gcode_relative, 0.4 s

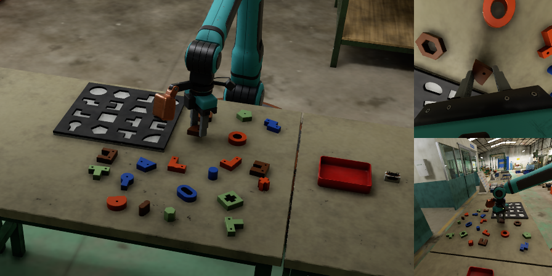R 670 -140 43, 0 0 -100, 84 54 0, 43. Camera 2238 -70 1040, -84 -2 -55, -7 100 6

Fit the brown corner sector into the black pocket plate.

G91 G1 X21.0 Y-73.7 Z16.4 A0.1 B0.0 C3.0 S33.2
